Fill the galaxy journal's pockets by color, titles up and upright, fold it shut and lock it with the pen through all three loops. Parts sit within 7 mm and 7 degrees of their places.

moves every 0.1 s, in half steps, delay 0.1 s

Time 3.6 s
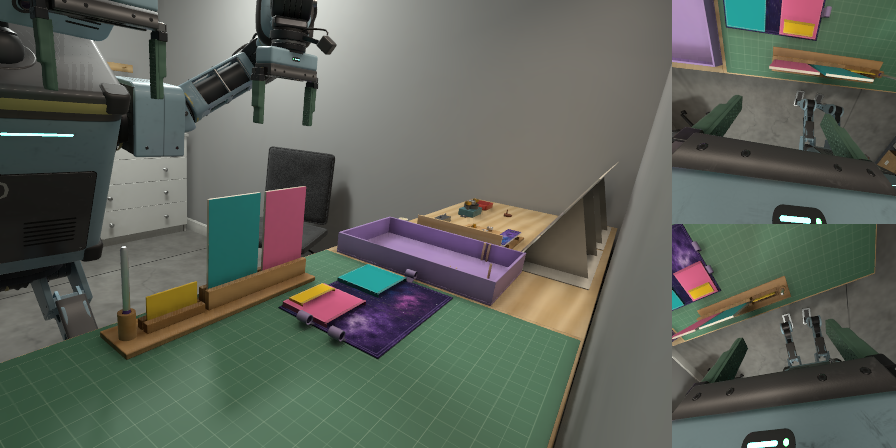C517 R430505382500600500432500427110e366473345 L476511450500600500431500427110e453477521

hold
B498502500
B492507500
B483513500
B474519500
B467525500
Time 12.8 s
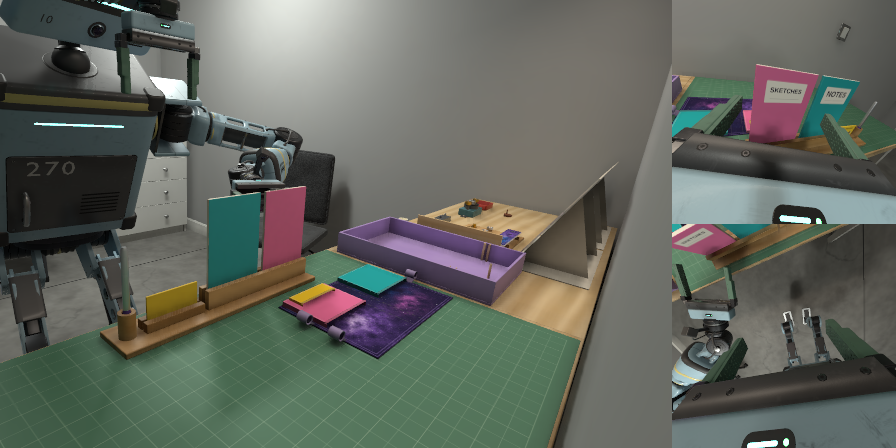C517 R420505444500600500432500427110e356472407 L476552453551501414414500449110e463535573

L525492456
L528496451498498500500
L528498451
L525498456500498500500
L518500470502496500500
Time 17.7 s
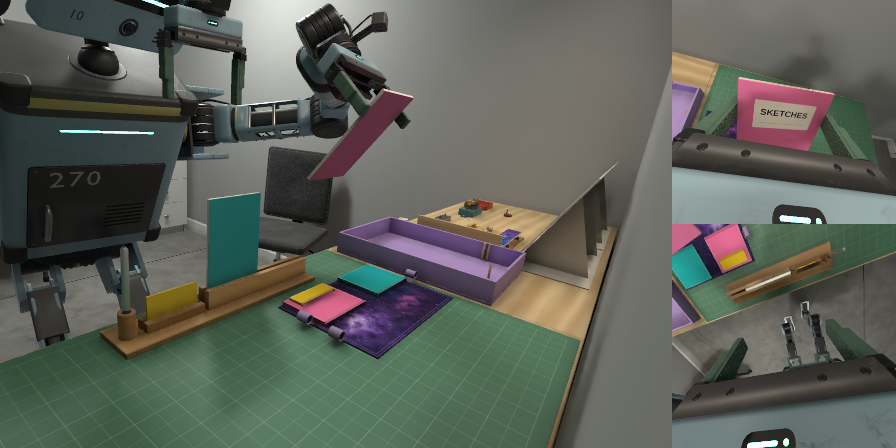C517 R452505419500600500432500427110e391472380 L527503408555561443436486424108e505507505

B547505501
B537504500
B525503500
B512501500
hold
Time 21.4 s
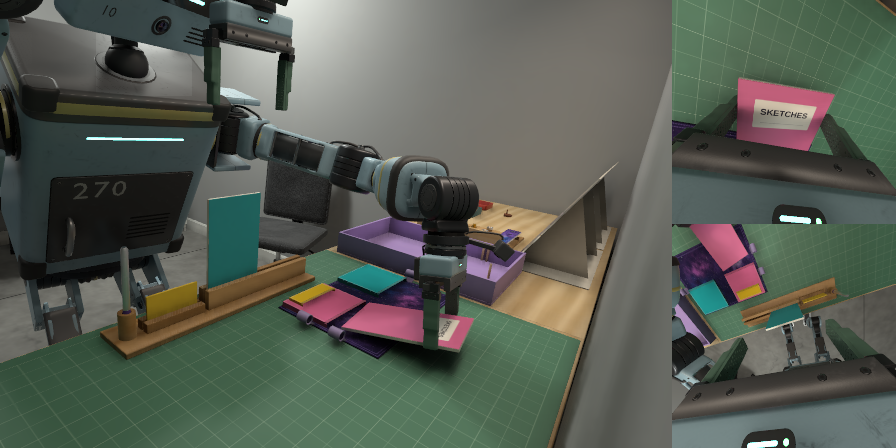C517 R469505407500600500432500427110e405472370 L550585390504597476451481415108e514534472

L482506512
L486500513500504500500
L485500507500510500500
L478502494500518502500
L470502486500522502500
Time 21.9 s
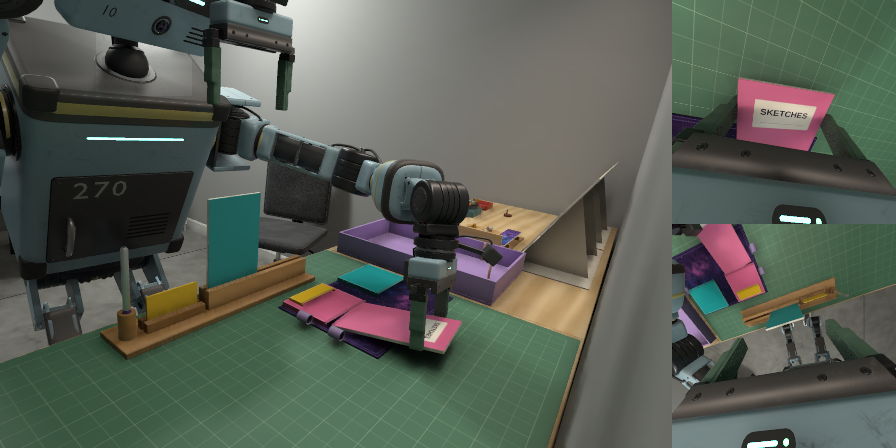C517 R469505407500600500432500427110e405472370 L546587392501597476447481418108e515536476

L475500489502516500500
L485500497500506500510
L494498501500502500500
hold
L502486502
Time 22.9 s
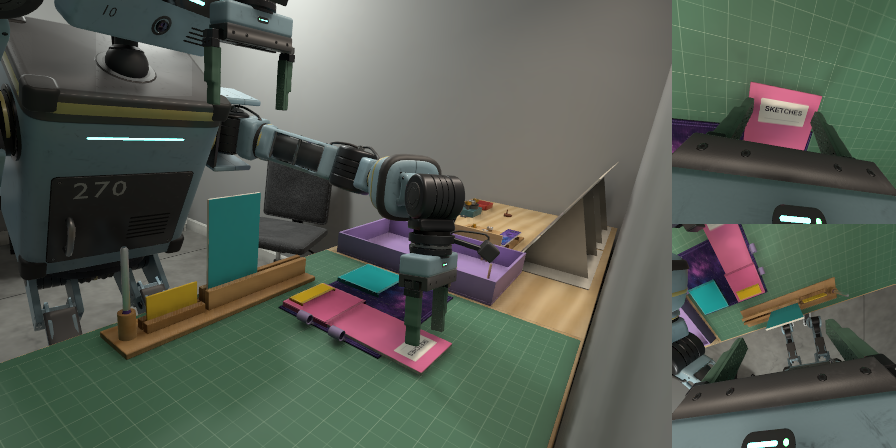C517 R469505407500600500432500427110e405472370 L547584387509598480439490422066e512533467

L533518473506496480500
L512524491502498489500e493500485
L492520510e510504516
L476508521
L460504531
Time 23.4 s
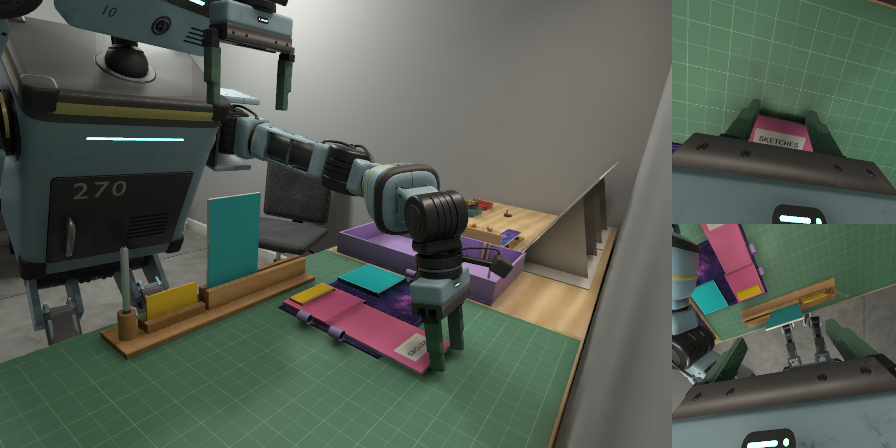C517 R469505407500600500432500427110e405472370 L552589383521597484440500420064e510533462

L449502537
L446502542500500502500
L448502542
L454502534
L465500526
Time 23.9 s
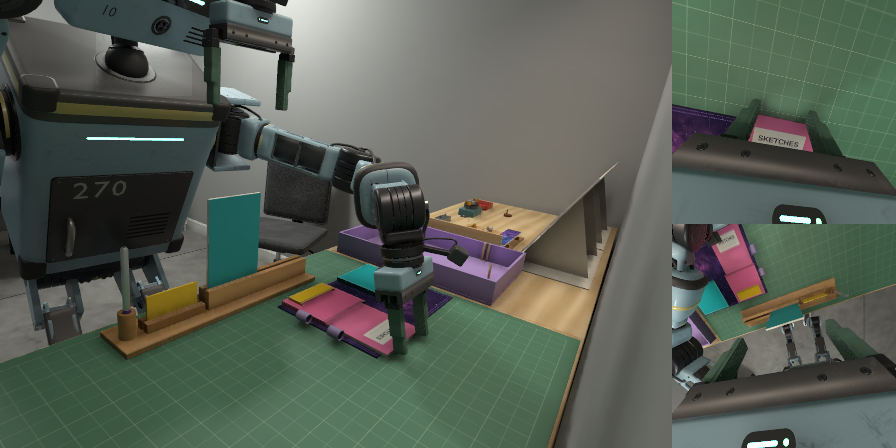C517 R469505407500600500432500427110e405472370 L538589394521596484440500420064e516536480

L479500515
hold
hold
hold
L503486495e501486494
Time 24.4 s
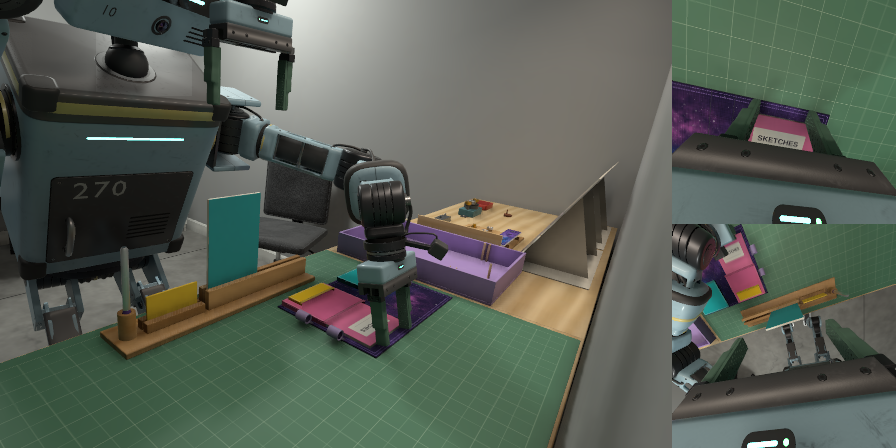C517 R469505407500600500432500427110e405472370 L535589397521597484440500420064e517536482

L502470491500502498500
L487458486492504491500
L464452483485508487540
L441452482475510481540
L429456484470508476540
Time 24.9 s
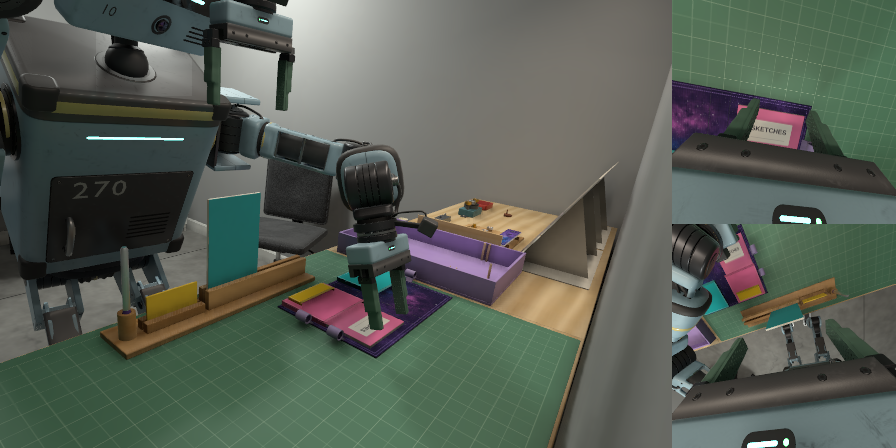C517 R469505407500600500432500427110e405472369 L528578393529592473436497423081e518533484

L438470487475506479529
L457482491485504485500
L478494494492502493500
L494498499
L500500500e502492502
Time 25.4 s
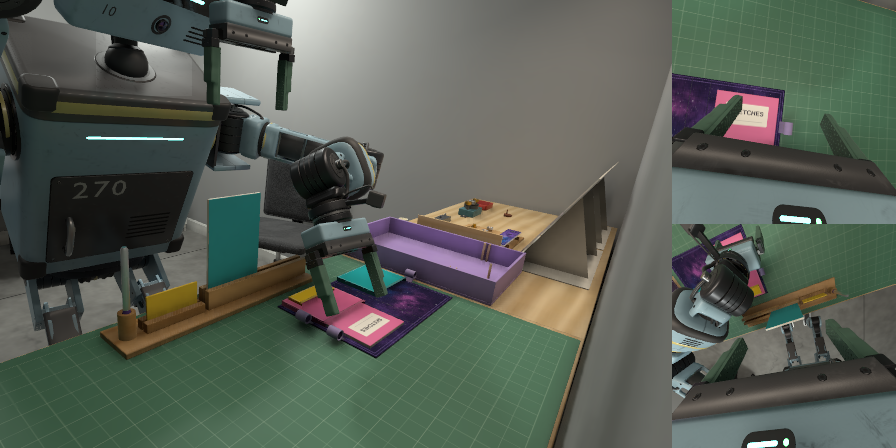C517 R469505407500600500432500427110e405472369 L518573391539583460434495425110e518534487

hold
hold
hold
B495504500
B487510500
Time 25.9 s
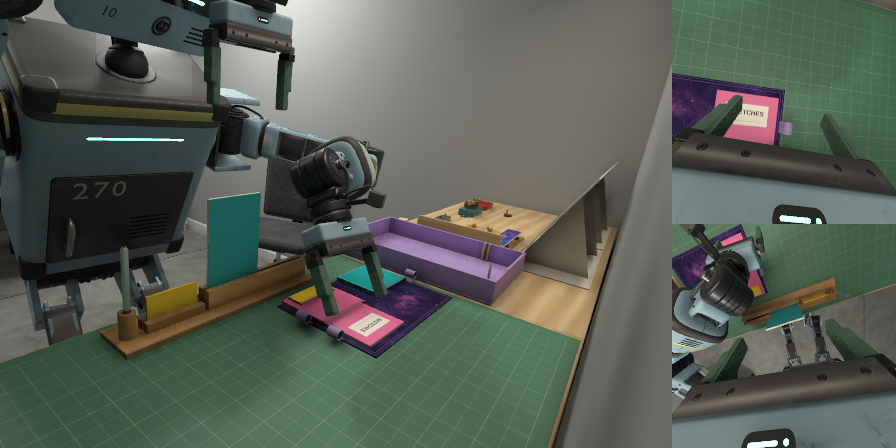C517 R469505407500600500432500427110e405472370 L518574391538583460434495425110e518533487

B479518500
B472524499
B466529499
B461532499
B460533500
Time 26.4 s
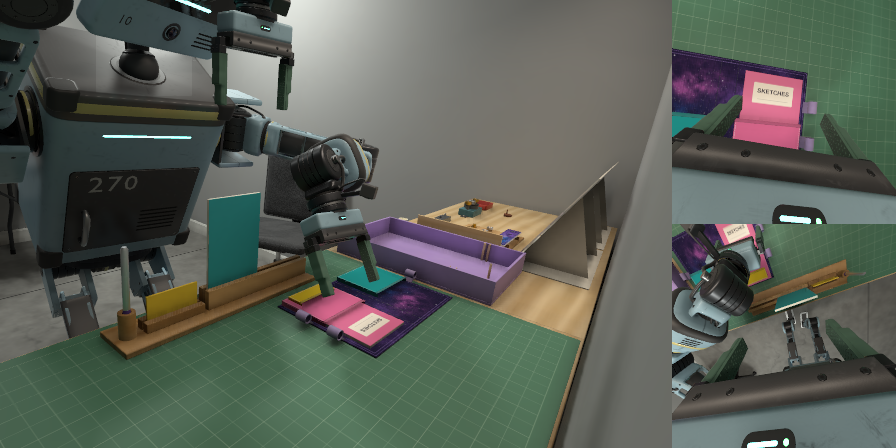C517 R467505428500600500432500427110e402472391 L516574412538583460433495426110e516533508

B461532500
B464530499
B468526499
B474521500
B483515500
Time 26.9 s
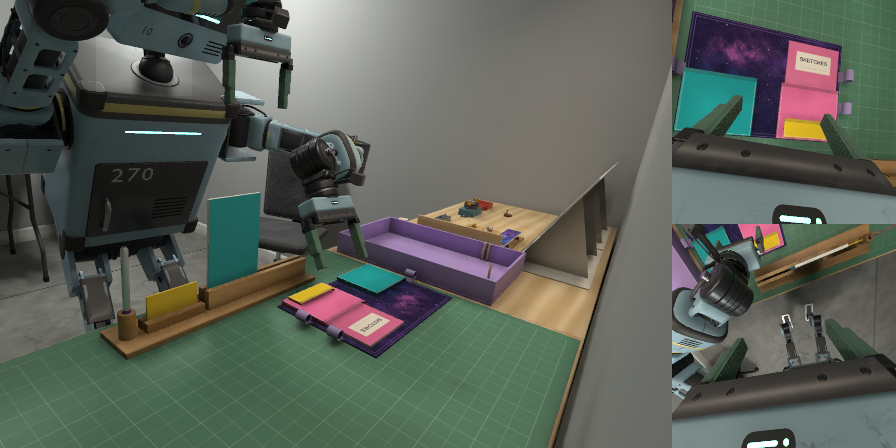C517 R463505452500600500432500427110e399472415 L512573436538583460433495426110e513533531

B491508500
hold
hold
hold
hold
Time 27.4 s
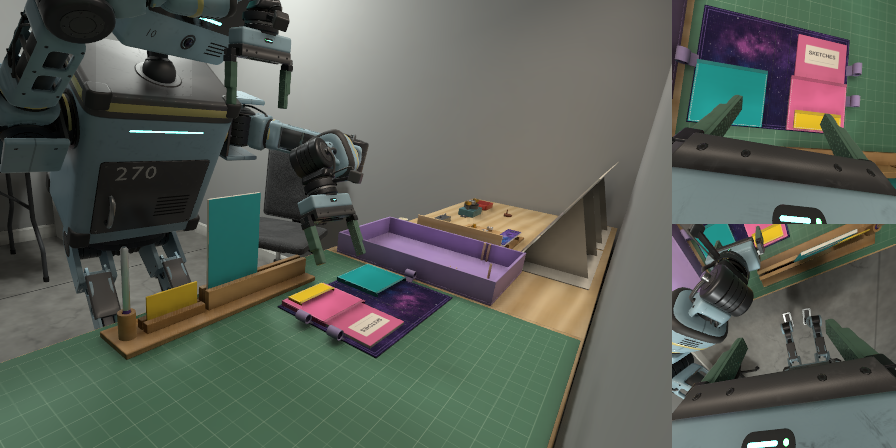C517 R463505454500600500432500427110e399472418 L512573438538583460433495426110e513533534

hold
hold
hold
L481494506492504493500
L458488513485508485500
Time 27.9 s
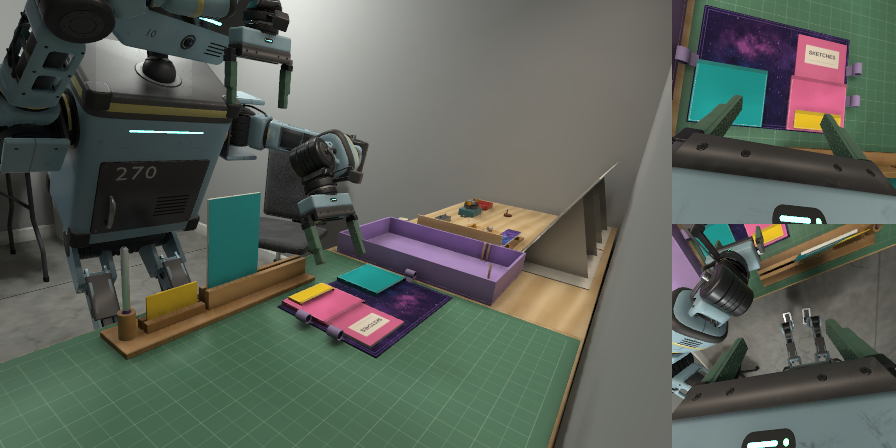C517 R463505455500600500432500427110e399472418 L511573439539582458432495426110e513533535

L429480521475518479500
L405472524466526473500
L390466513461526469500e497524513
L382462494458524468500e491532475
L383458470456516466500e479544429
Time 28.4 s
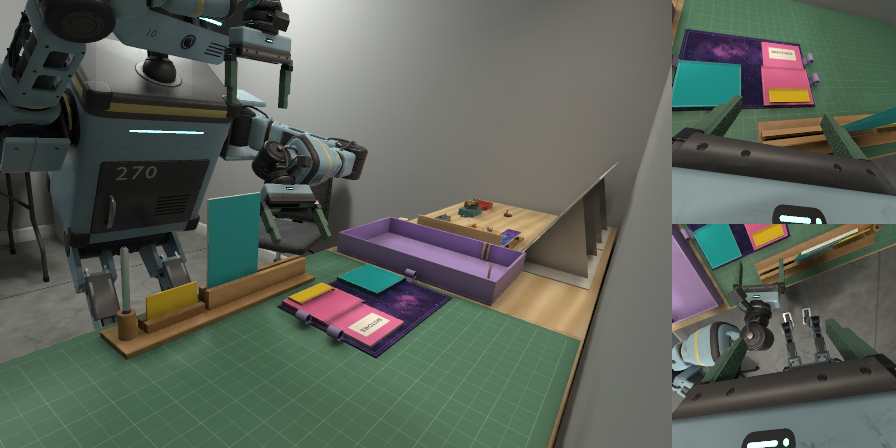C517 R463505455500600500432500427110e399472418 L486565442546552428418494443110e512539539

L390454454454506465500e465550393
L396450444454502465500e451544375
L408450442458502466500e445530383
L428460452468502472500e452516410
L452472467477502480500e468504443
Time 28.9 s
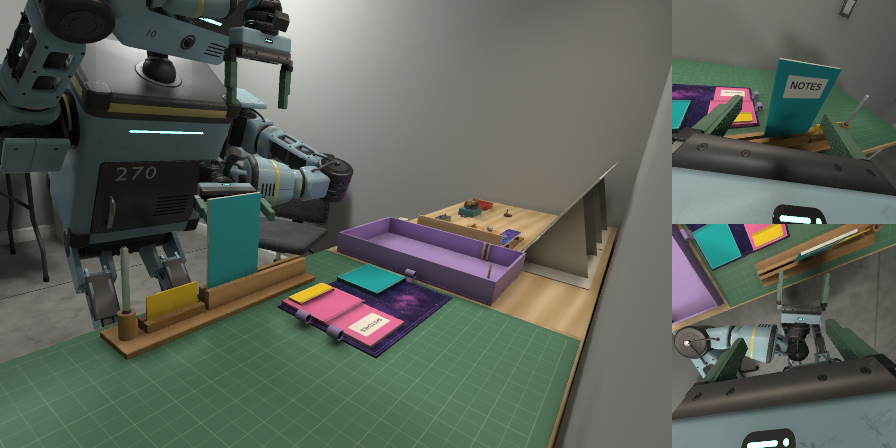C517 R463505455500600500432500427110e399472418 L460553429552507415415499448110e500548510

L476486483488502490500
hold
hold
hold
hold
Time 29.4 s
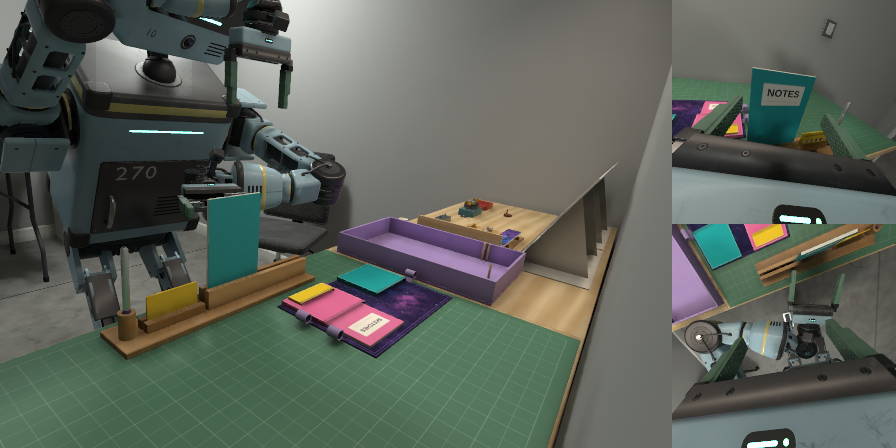C517 R463505455500600500432500427110e399472418 L457551427552500414414500448110e498549507

hold
hold
L502500500
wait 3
L511500485
L522498469498500502500
L526498460e504490501
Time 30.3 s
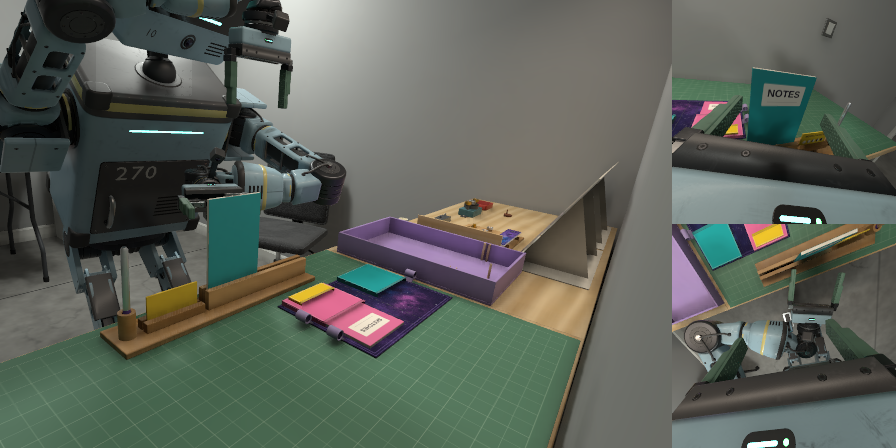C517 R463505455500600500432500427110e399472418 L459551424552500414414500448110e498548507

L527498455e503486495
L527498453500500500500e500488492
L526500458500498500500e496492491
L517498472500496500500
L508500488500492500500
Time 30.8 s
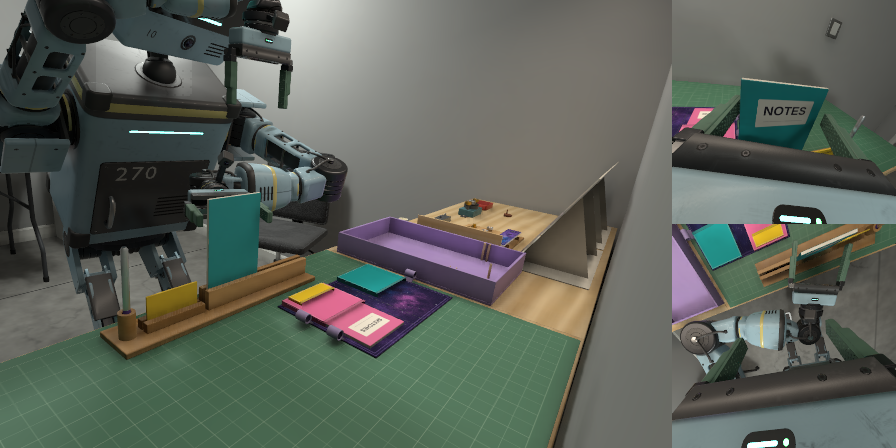C517 R463505455500600500432500427110e399472418 L466550413553500415415498447110e498546505

L500502502500482500500
L498500509500476500500
L496500509500478500500
L497500507500482500500e478504474
L498500502500490500500
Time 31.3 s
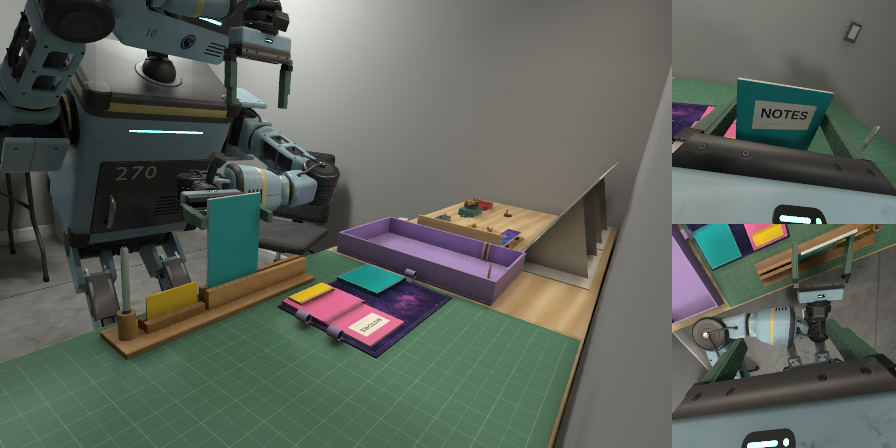C517 R463505455500600500432500427110e399472418 L466551414566500425425498434110e492549499

L500500500500496500500
hold
L500500500500500500492
hold
hold
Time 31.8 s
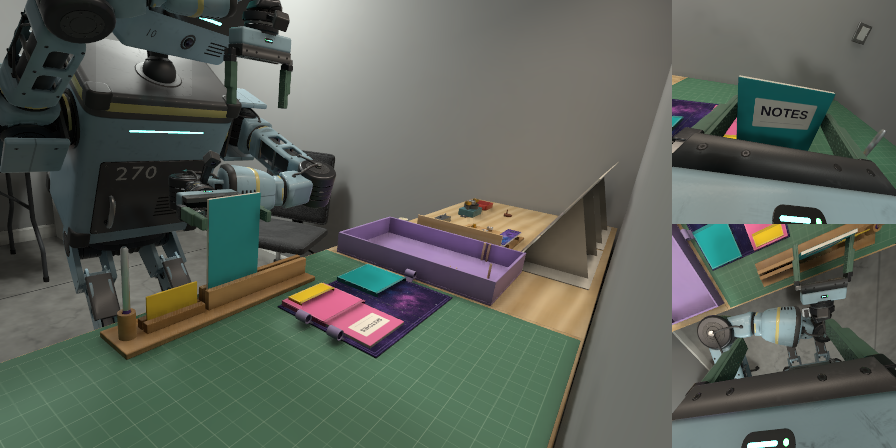C517 R463505455500600500432500427110e399472418 L465551414569500427427498431109e491549498

L500500500500500500492
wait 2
L502476502
L502452502
L503440503e509468496
L508444509e515468503
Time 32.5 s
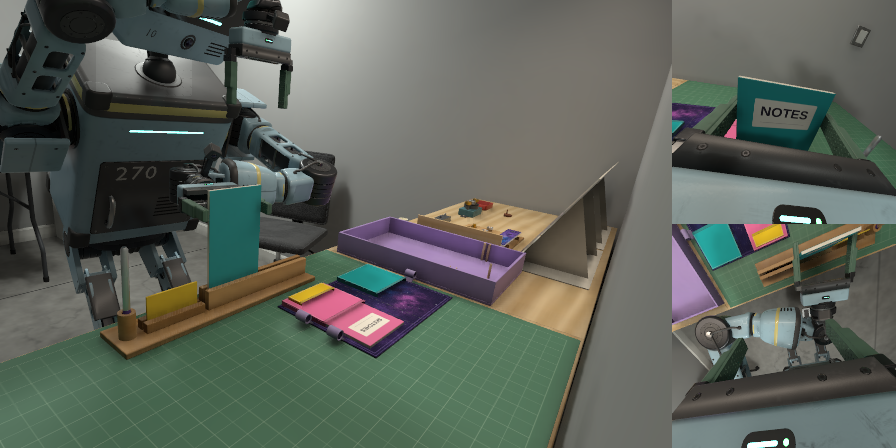C517 R463505455500600500432500427110e399472418 L466545414569501427427498431108e492545497

L530454526501504504500e533474532
L551470546503508505500e555480566
L571478565506510509500e568482600
L583484574509510512500e567482623
L590492579510508516500e560480641
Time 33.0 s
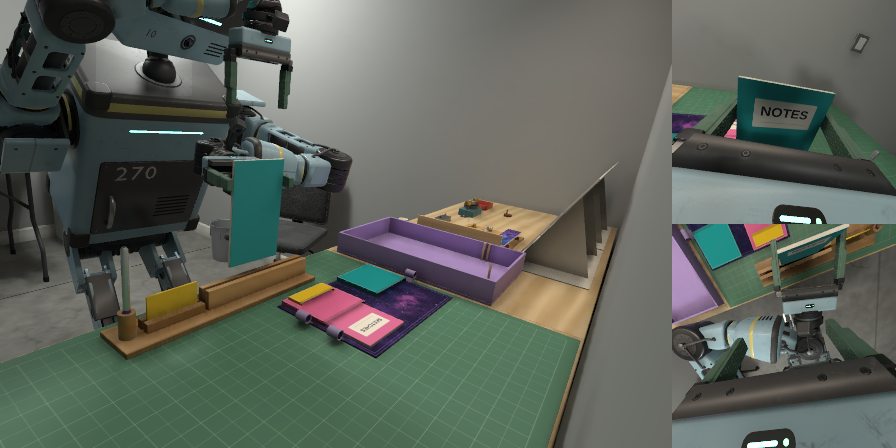C517 R463505455500600500432500427110e399472418 L478535426564507423423496436108e507539518

L592500577512506518500e545478644
L598508575515500521500e529472639
L601516573520492526500e519468627
L603522572523484532500e506470605
L603524572524478534500e501472590
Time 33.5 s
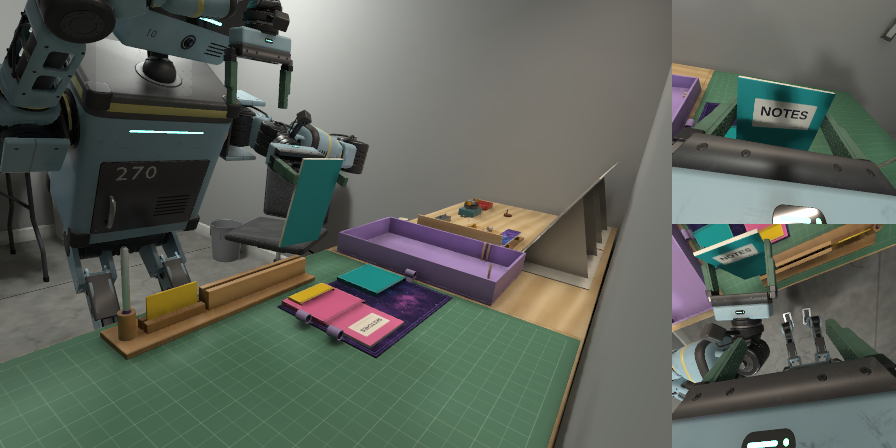C517 R463505455500600500432500427110e399472418 L504537446560530426425490435108e514532553

L601526571524478536500e496474577
L594524568522480534500e491478565
L570516553516486525500e492484549
L548512535510492516500e494490532
L522508516506496509500
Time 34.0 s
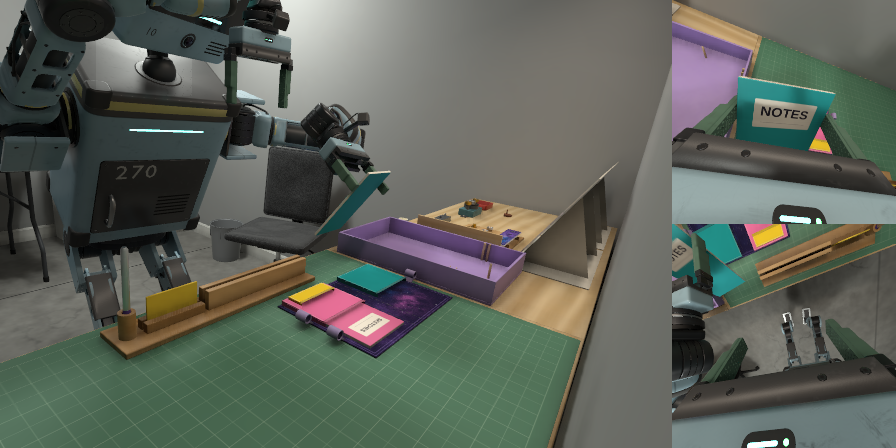C517 R463505455500600500432500427110e399472418 L526542462558557442439483422108e512527567

L505502505
hold
L500500500
B500500499
B502499491
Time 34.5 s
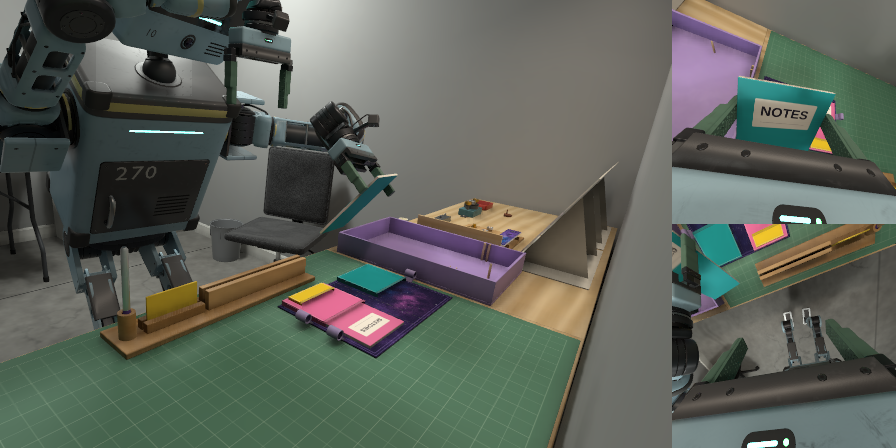C517 R463505455500600500432500427110e399472418 L529543464557561445441483421108e512526568

B504497477
B507495461
B509493448
B511492438
B512492432
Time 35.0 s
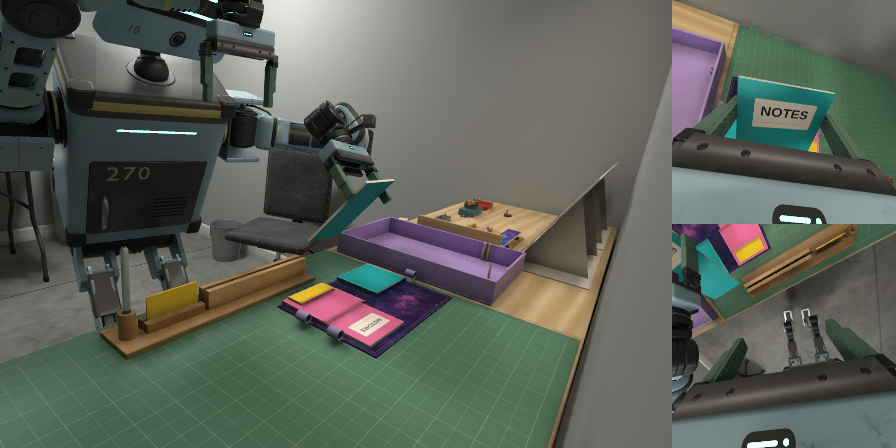C517 R453505437500600500421500439110e384472410 L520543436547561437430483431108e519526541

B512492431
B511492434
B509492441
B508494452
B506496467
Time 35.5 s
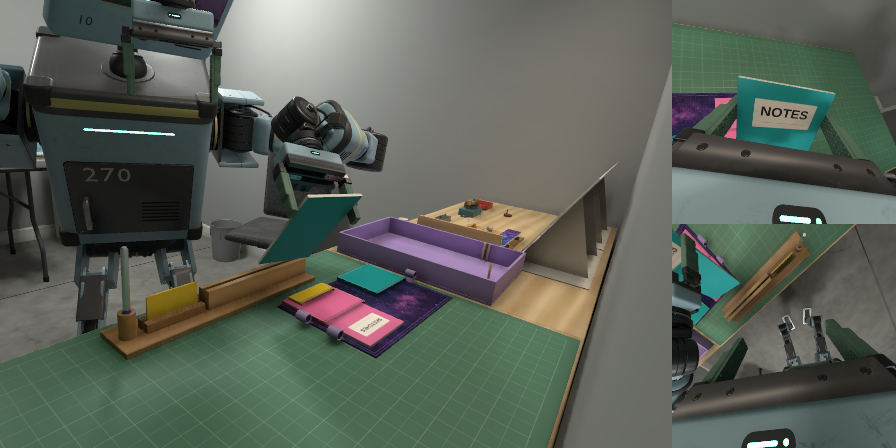C517 R434505414501600500409501458110e360472404 L498543398532561428416483449108e522526501

B503498482
hold
hold
hold
hold
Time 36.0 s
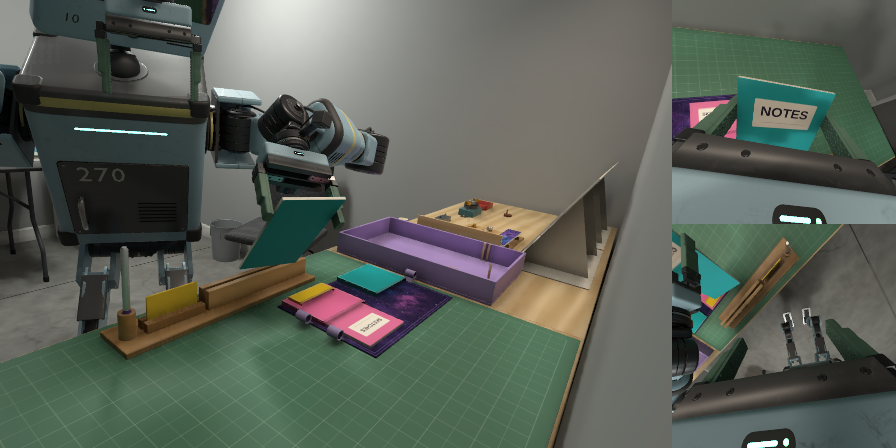C517 R431505412500600500408500461110e357472404 L495543394529561426414483452108e522526495

hold
hold
hold
L520508506505500503500
L544518513509498506500
L574528521515498513500
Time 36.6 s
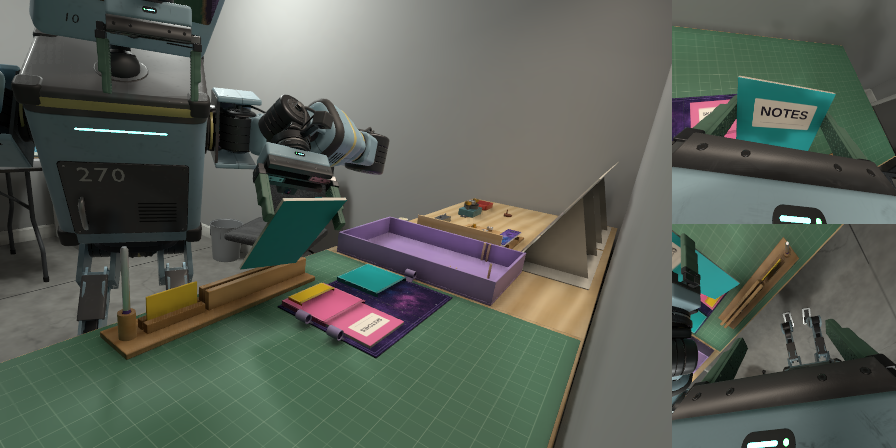C517 R431505411500600500408500461110e357472404 L498544394529563428414483451108e522526498

L594536527520498516500
L604544529524496517500
L604546529526496519500
L604546529527496521500
L607548533529494522500e500496500
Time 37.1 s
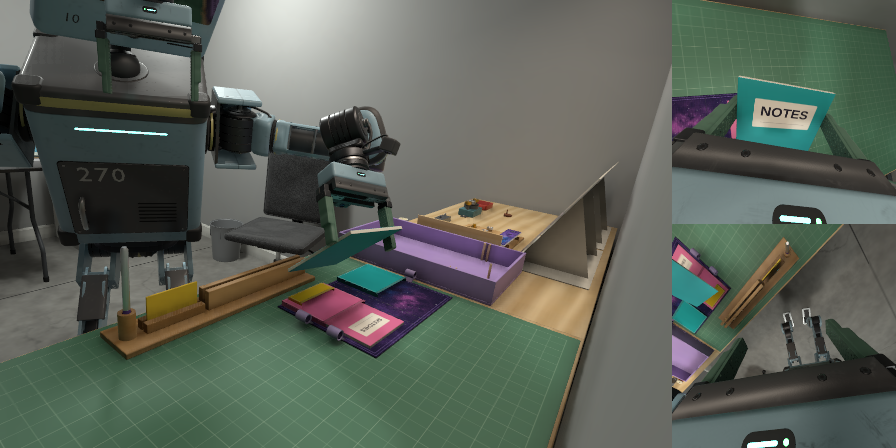C517 R431505411500600500408500461110e357472404 L524555401518581444419480445108e523527507

L605550531529494520500e500494480
L603548531528492519500
L600552530526492515500
L600554530521494514500
L598558530514496509500
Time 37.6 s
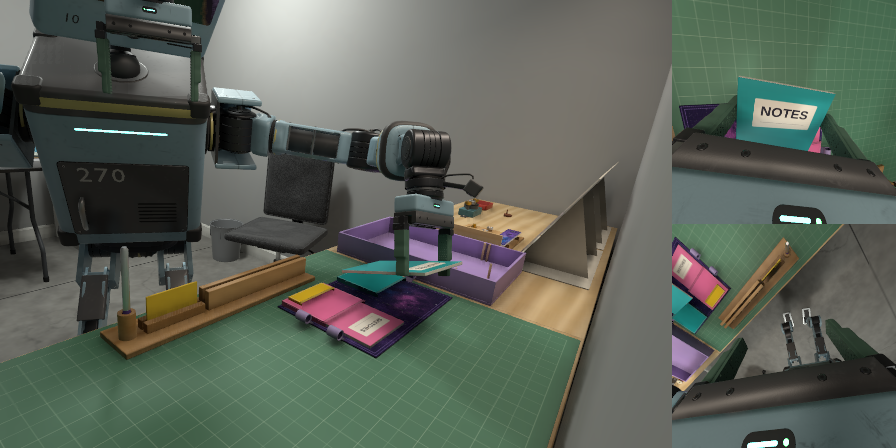C517 R431505411500600500408500461110e357472404 L551569410504594467426480436108e522527498

L592556528509496504500
L570544520
L548530512504498499500
L526516507
hold
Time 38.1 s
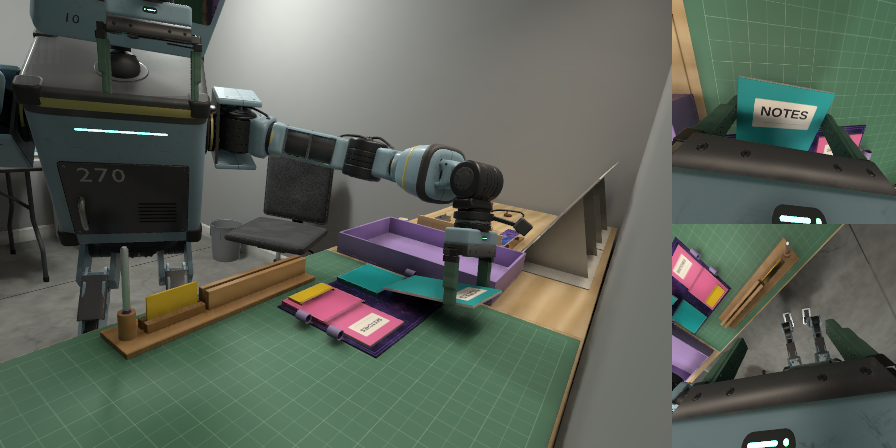C517 R431505411500600500408500461110e357472404 L569581415500596473428481433108e520530489

hold
hold
hold
hold
L497510503501500504500
L493522504503502505500
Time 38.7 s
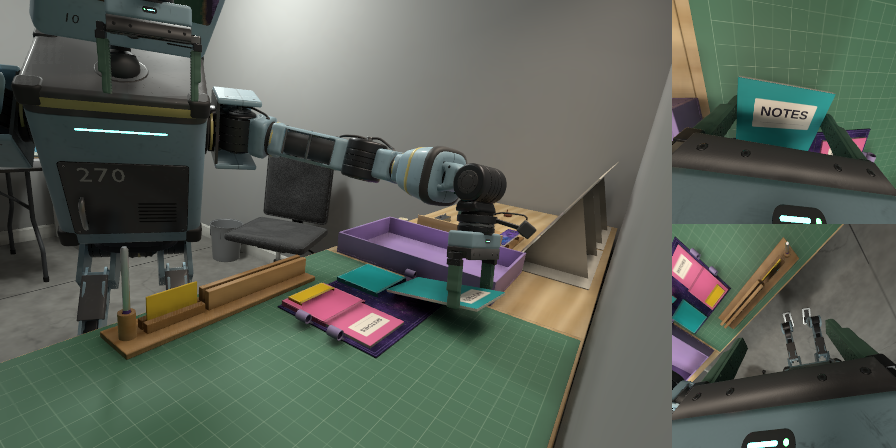C517 R431505411500600500408500461110e357472404 L570581415500596473428481433108e520531489

L490528502505502505500
L491524504505500505500
L487514507503500503500
L484506512
L484500512500496500500
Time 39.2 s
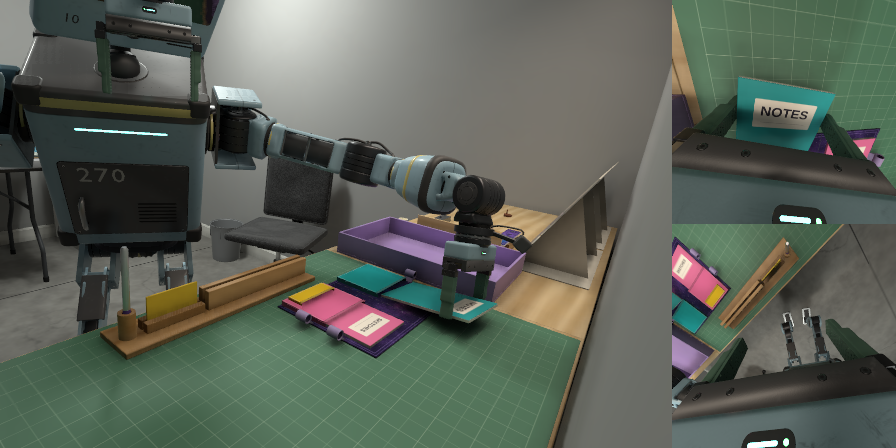C517 R431505411500600500408500461110e357472404 L567587417496597476428481433108e520533490

L488500513498490500500
L498502521498484500500
L507502531498478500500
L507500525498484500500
L501500514500494500510
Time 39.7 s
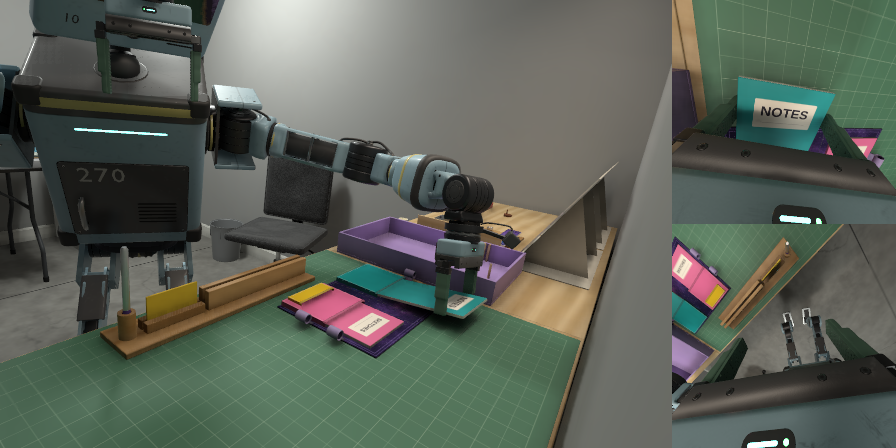C517 R431505411500600500408500461110e357472404 L566587422499597475438480424108e522533499

hold
L500498502
L502486502e501488504
L506478501500498498460
L520484490504498491460
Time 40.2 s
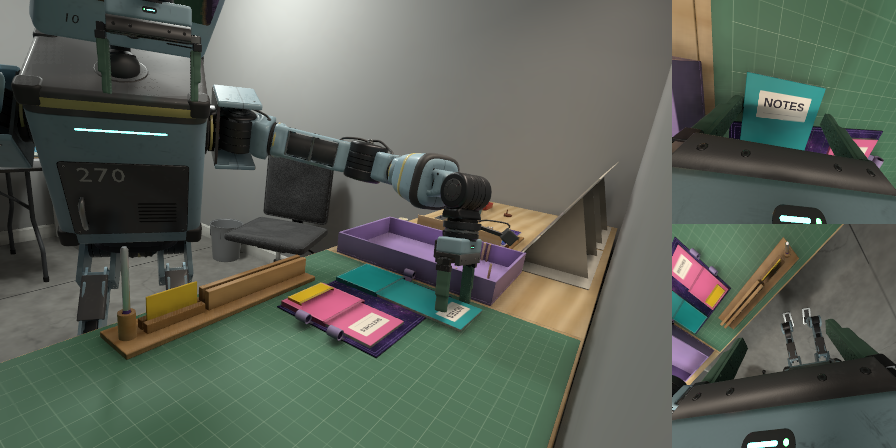C517 R431505411500600500408500461110e357472404 L566585424500597476438481424108e522531500

L535498474508498482463
L549508459509496476500
L551514459509494474500
L533518473508496480500
L512522491
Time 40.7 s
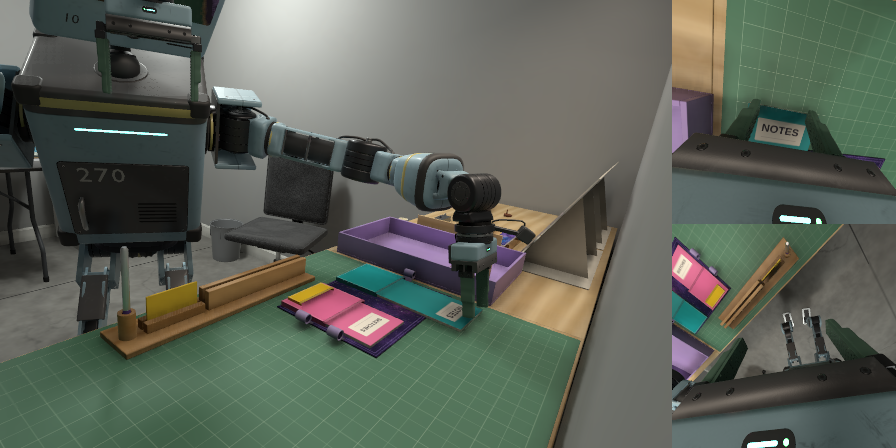C517 R431505411500600500408500461110e357472404 L576586416518597483439497421064e519531485

L493518508
L477510519
L462504531
L449502539
L446500542
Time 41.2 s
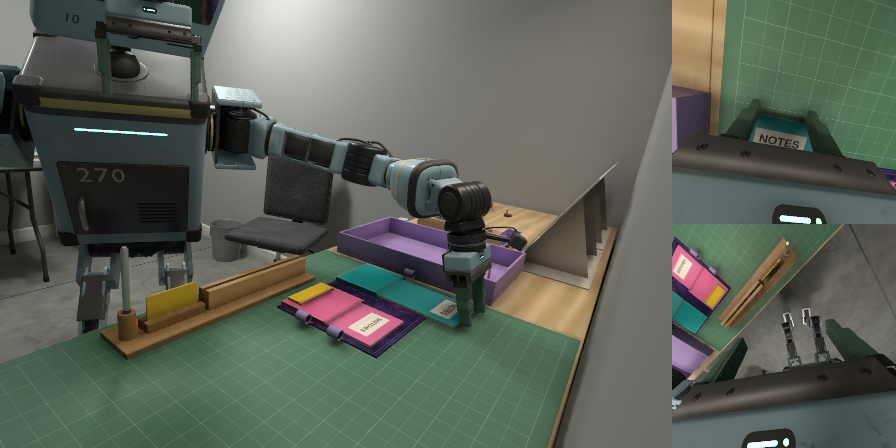C517 R431505411500600500408500461110e357472404 L571589420521597484440500420064e522532498

L446500542e509486570
L453500537
L463500528
L481502514
hold
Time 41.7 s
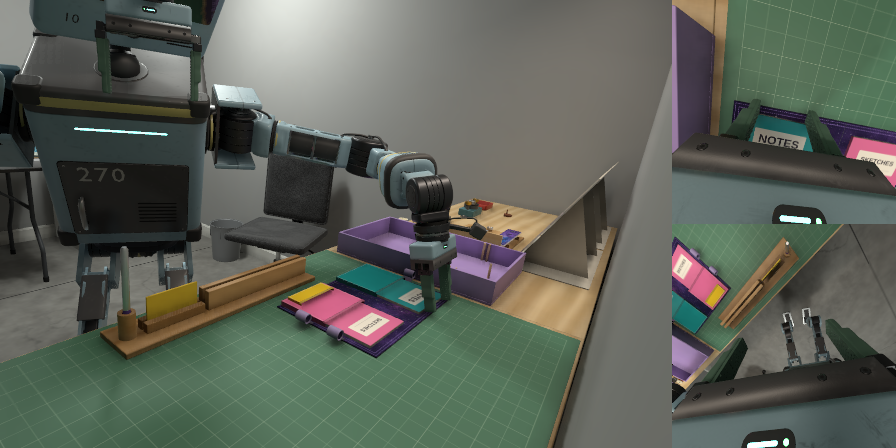C517 R431505411500600500408500461110e357472404 L559589429521596484440500420064e523530511

hold
L497488495500498500500
L488474490498496498500
L460470486495494495500
L432472486494490491533
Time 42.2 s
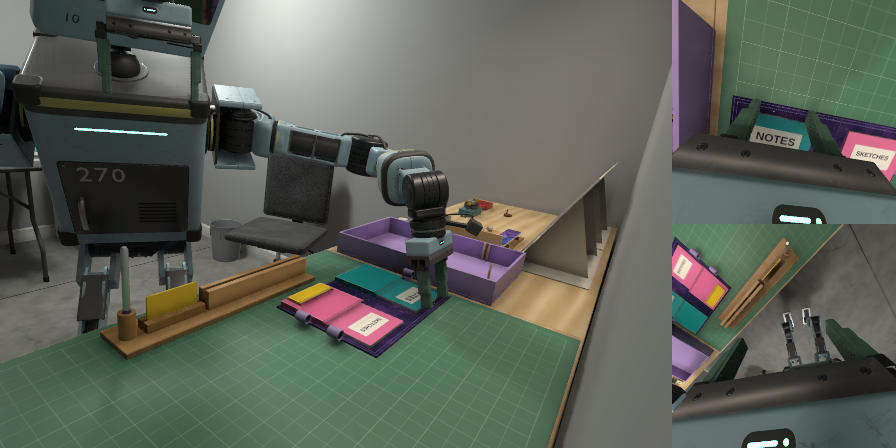C517 R431505411500600500408500461110e357472404 L557586428522596483441500419064e523529511

L408474483494488489500
L396474481491486488500
L390476480491486486500
L390478480493486485500e500502469
L390480480493488485500e498504451
